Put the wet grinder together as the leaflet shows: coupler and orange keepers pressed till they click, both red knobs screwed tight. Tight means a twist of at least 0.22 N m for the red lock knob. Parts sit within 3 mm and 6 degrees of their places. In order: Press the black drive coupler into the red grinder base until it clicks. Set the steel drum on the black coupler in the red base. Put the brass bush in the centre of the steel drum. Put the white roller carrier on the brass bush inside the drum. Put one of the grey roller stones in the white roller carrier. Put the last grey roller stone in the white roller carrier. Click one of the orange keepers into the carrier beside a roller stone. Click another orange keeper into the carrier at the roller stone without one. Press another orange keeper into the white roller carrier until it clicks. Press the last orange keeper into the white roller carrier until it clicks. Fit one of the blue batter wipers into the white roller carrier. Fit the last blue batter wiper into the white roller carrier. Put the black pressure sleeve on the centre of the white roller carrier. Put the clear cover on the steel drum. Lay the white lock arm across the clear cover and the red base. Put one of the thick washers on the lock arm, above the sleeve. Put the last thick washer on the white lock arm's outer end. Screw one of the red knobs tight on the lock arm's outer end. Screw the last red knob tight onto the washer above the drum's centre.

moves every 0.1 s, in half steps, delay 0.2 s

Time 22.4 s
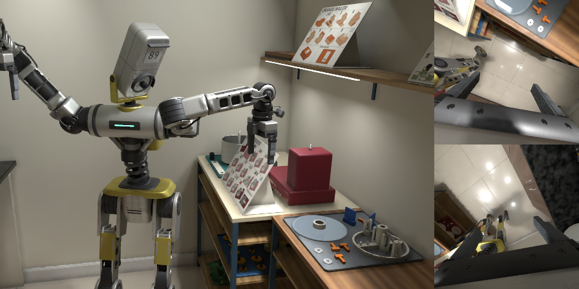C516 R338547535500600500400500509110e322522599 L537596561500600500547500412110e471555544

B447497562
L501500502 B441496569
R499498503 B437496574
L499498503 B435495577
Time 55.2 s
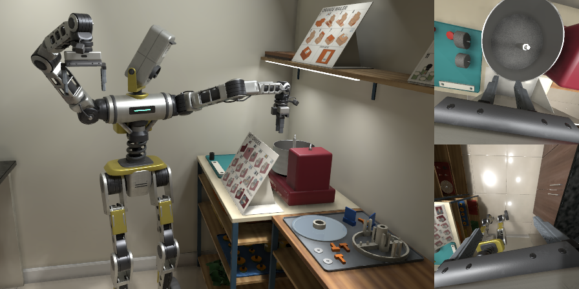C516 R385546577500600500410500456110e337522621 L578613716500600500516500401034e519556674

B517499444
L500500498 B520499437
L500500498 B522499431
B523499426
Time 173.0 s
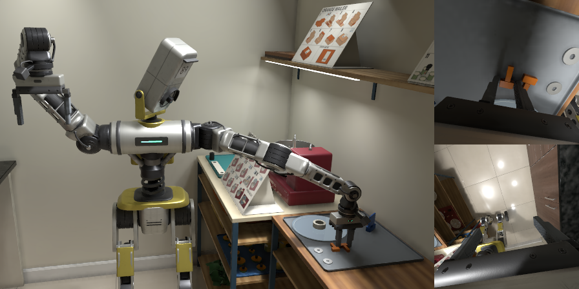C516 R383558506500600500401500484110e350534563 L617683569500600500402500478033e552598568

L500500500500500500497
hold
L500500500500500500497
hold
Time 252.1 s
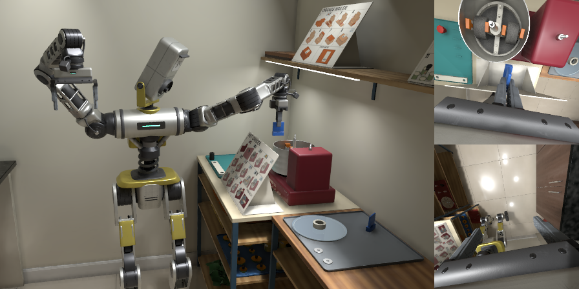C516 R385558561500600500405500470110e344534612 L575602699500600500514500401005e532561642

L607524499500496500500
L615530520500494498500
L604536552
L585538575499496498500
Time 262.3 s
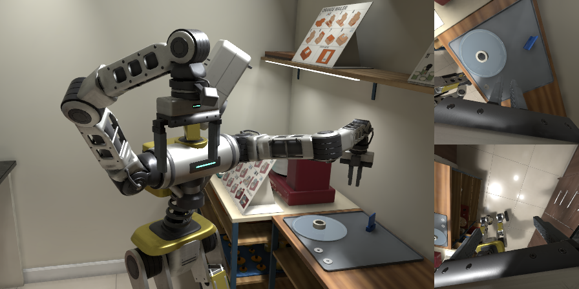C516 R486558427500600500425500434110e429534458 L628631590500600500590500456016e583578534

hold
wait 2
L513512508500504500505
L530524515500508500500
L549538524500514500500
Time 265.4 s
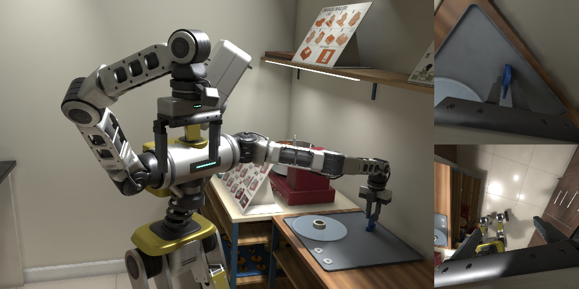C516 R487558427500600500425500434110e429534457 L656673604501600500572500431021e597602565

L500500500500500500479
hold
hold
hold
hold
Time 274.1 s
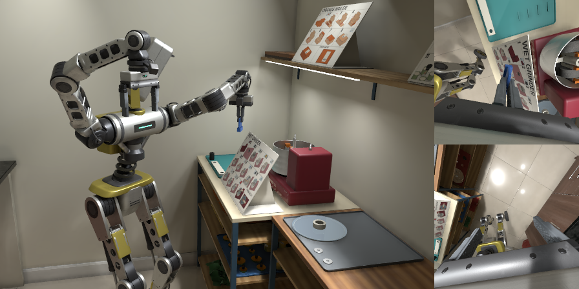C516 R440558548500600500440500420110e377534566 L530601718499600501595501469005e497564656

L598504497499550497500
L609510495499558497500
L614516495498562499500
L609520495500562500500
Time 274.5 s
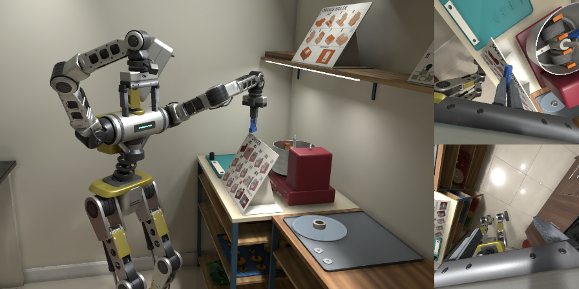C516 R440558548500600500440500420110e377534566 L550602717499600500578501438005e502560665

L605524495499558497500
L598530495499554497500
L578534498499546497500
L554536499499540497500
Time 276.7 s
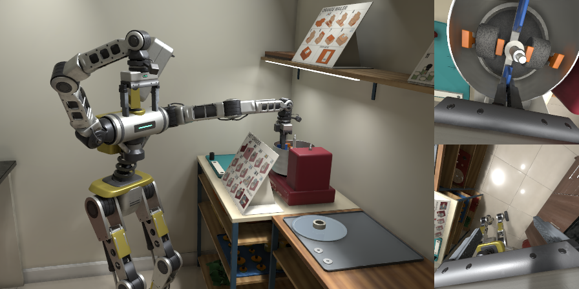C516 R440558548500600500440500420110e377534566 L581635715500600500520500402005e516579683

L500518500
L500516500
L500512500
L500508500
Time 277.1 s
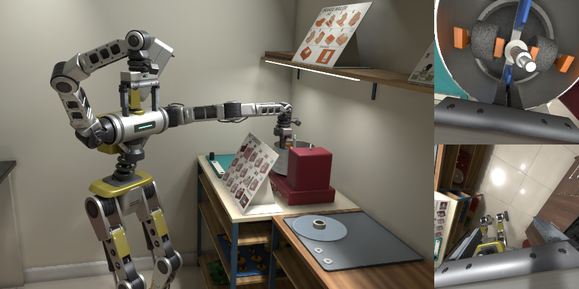C516 R440558548500600500440500420110e377534566 L581639715500600500521500402005e516581683

hold
hold
L502502501500500500500
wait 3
L500502500500500500511
hold
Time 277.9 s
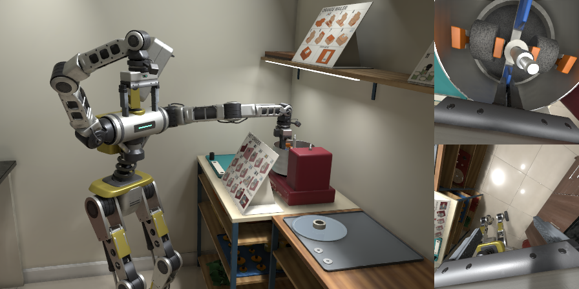C516 R440558548500600500440500420110e377534566 L581639715500600500521500402005e516581683

L500504500
hold
hold
hold
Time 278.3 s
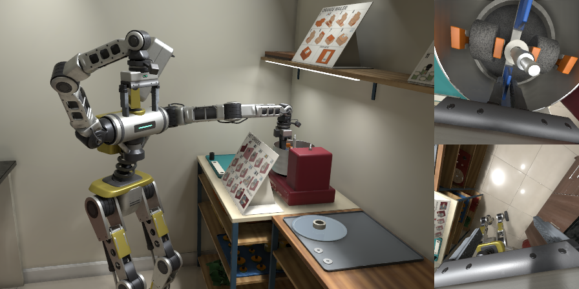C516 R440558548500600500440500420110e377534566 L581640715500600500521500402016e516582683

L500480500500500500530
L500456500
L501430498500498500500
L496418505500492500500
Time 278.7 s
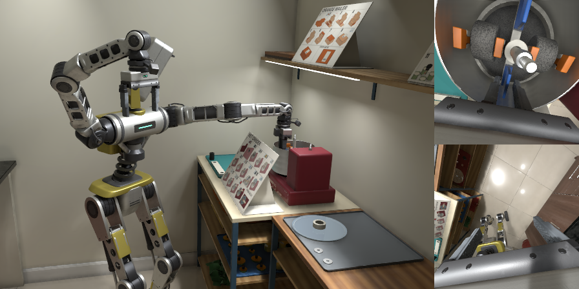C516 R440558548500600500440500420110e377534566 L581636715500600500520500402046e516579683

L474428533500480500500
L450452562500470500500
L432486581500468500500
L425512589502472501500
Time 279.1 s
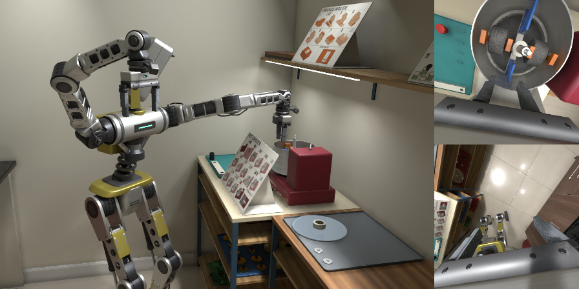C516 R440558548500600500440500420110e377534566 L576621722500600500533500406046e514571684

L422526592501474503500
L423528593499472502500
L423530593500470500500
L423530593502470501500
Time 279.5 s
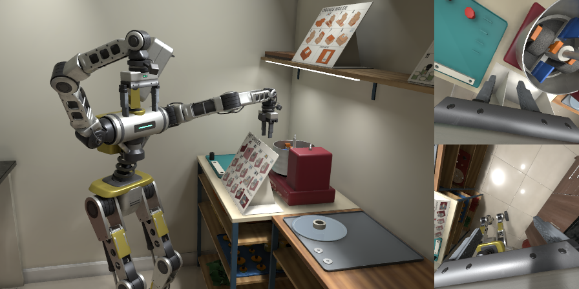C516 R440558548500600500440500420110e377534566 L559625741500600500552500415046e514570685

L423532593502472501500
L424532591500472500500
L424534591500472500500
L424536591500472500500
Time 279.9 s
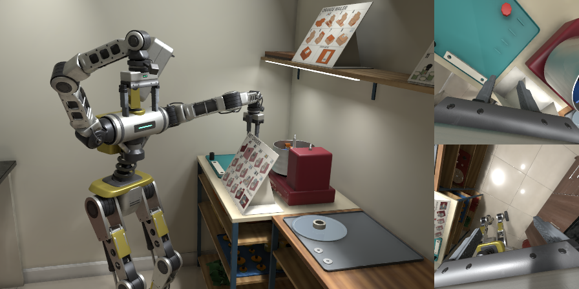C516 R440558548500600500440500420110e377534566 L543632761500600500569500428046e516571694

L424538591502470501500
L425538589502470501500
L427538590500472500500
L427540590500474500500
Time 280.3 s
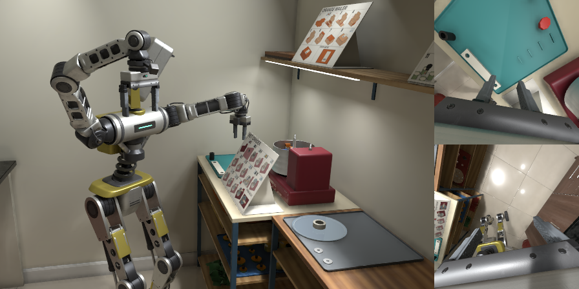C516 R440558548500600500440500420110e377534566 L527640780500600500583500445046e517574709

L425542589502472501500
L426544587502472501500
L428544586500472500500
L432542583500474500500
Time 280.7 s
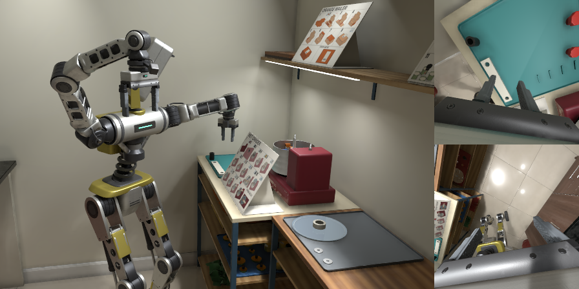C516 R440558548500600500440500420110e377534566 L511649799500600500593500463046e513579728

L440534573502476501500
L449528560502480501500
L464522544500486500500
L473516532500490500500
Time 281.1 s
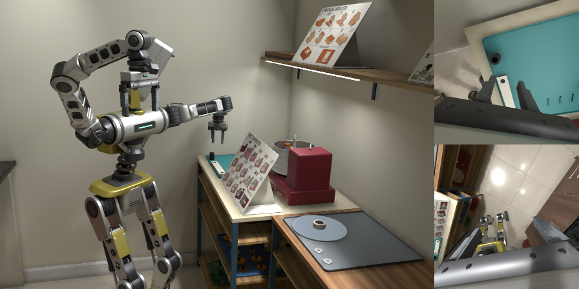C516 R440558548500600500440500420110e377534566 L498656814500600500598500480046e505585744

L483510521503494499500
L489506513503496499500
L496502505500498500500
hold
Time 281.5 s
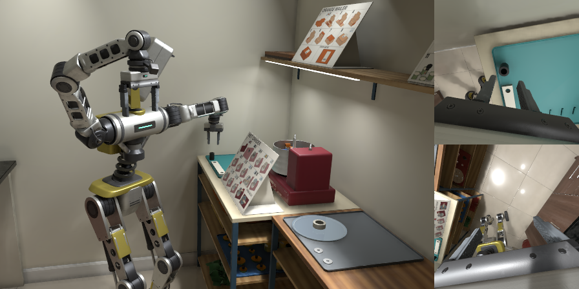C516 R440558548500600500440500420110e377534566 L494659820500600500599500485046e501587750

hold
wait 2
L498520499
L496542500
L493558502
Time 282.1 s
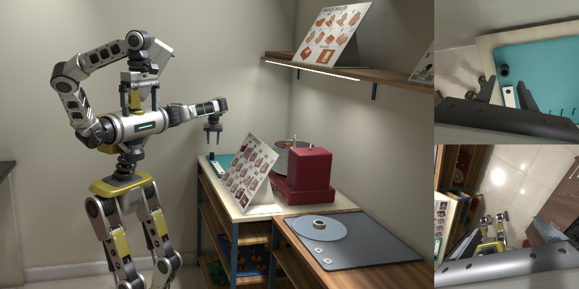C516 R440558548500600500440500420110e377534566 L493659820500600500599500485046e501588750

L496560500
L496554499
L498542499
L500528500
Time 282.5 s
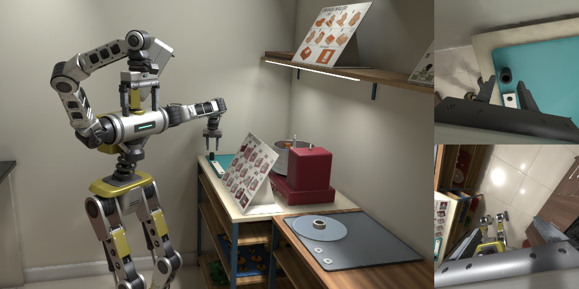C516 R440558548500600500440500420110e377534566 L492671820500600500599500485046e498590753

L500518500
hold
L500502500
hold
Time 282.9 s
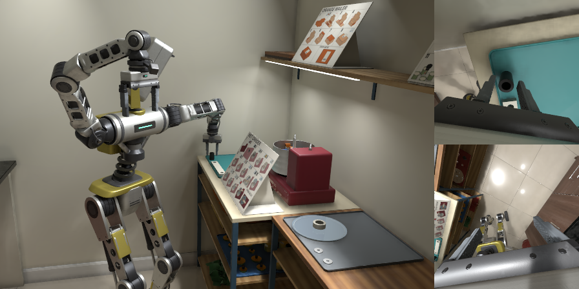C516 R440558548500600500440500420110e377534566 L492677820500600500599500485046e496591755

hold
L502500501500500500460
L500500500500500500460
L500500500500500500460
L500500500500500500490
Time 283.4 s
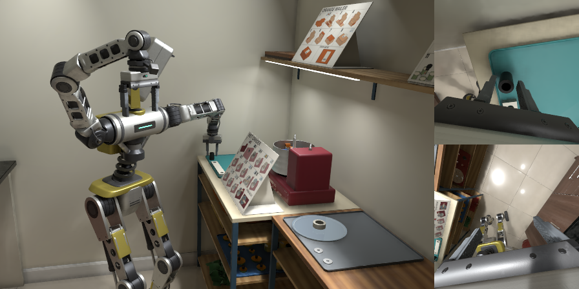C516 R440558548500600500440500420110e377534566 L492677820500600500599500485029e496591755

L500500500500500500490
L500500500500500500490
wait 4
L501480498
L501458496
L507438488500498500500
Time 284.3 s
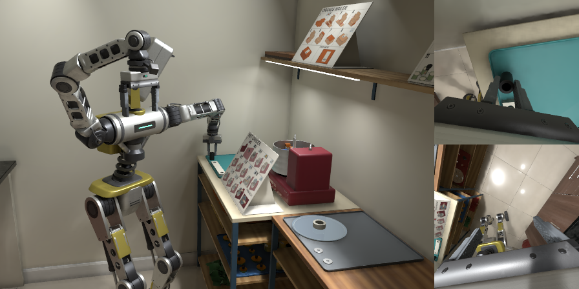C516 R440558548500600500440500420110e377534566 L492676820500600500599500485029e497590754

L512422479
L519406469500498500500
L523396464498498499500
L524392460498496499500
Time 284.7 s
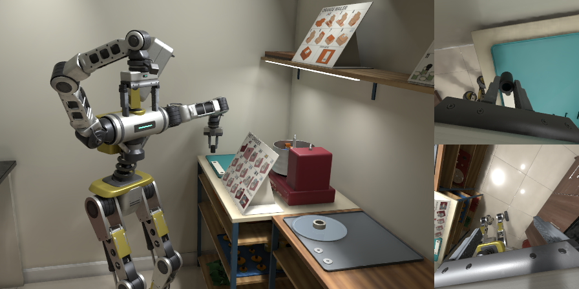C516 R440558548500600500440500420110e377534566 L495660816500600501599500487029e504585746

L524392460
L525392458499496502500
L525392458
L524396460498496499500e512478464
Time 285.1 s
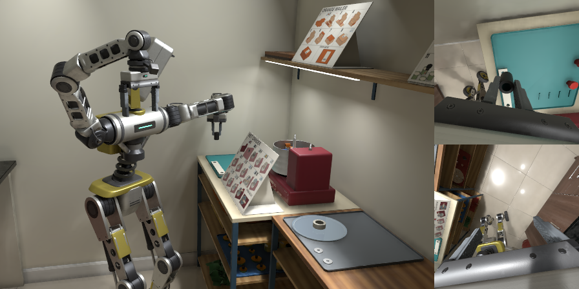C516 R440558548500600500440500420110e377534566 L500636807500600501599500489029e510579735

L523400462
L519414467
L517430472499498502500e498458478
L512450479e493450480
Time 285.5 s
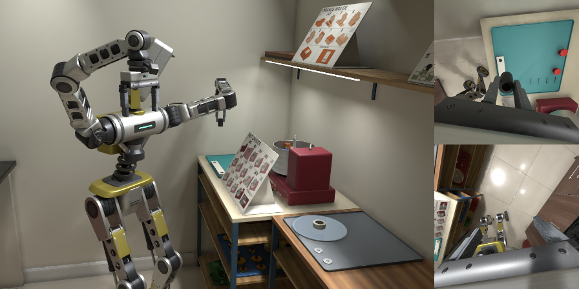C516 R440558548500600500440500420110e377534566 L505615799501600500600499491029e512574728

L510464485e491456484
L505476491e493474491
L504484495
hold
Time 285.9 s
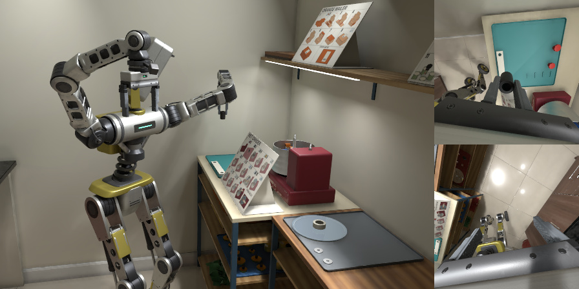C516 R440559548500600500440500420110e377534566 L507606795500600500600500492029e510565725

hold
L500500500
hold
B501500499
B507500491
B518500476
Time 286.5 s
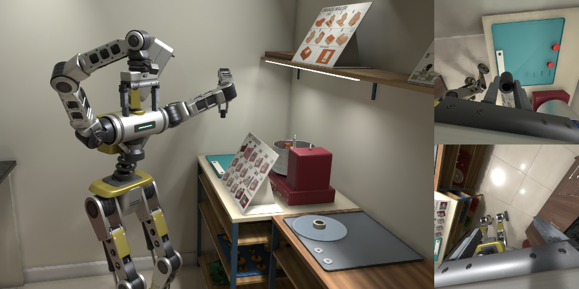C516 R440558548500600500440500420110e377534566 L508605795500600500600500492029e510565724

R501502496 L504500495 B532499459
L506498494 B543498445
B550497436
R499502498 L503498497 B553497431
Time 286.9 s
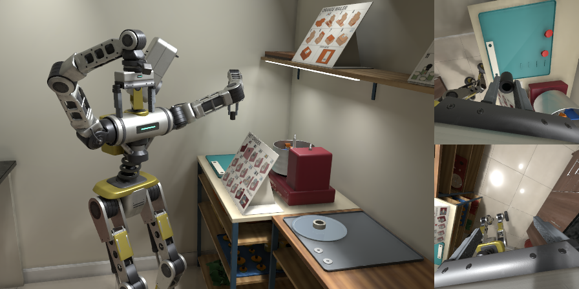C516 R436558537500600500432500427110e375534562 L530606775500600500598500481029e525565704

L500500498 B552497432
B548497438
B540497449
R498498502 B529498462
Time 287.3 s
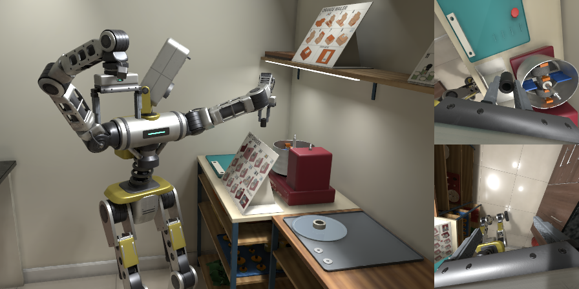C516 R427559517500600500419500442110e372534554 L566606732500600500592500462029e547565664

L496500506 B515500479
hold
R502496506 L496502508
L498500504
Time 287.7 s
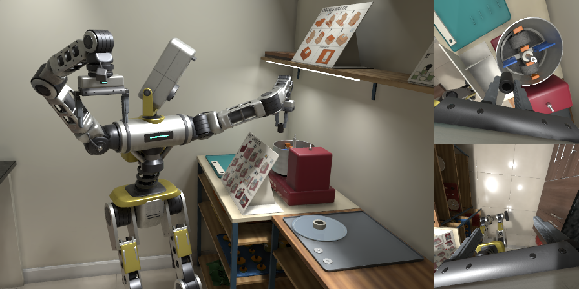C516 R422559511500600500414500448110e370534551 L577605714500600501589500455029e553565648

hold
hold
hold
hold
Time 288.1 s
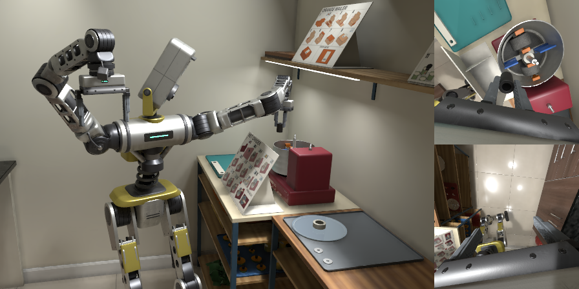C516 R422558511500600500415500448110e370534551 L576605716500600500590500455029e553565649

L518498500500510496500
L538496500500522494500
L552496499500530490500
L558498499500534488500
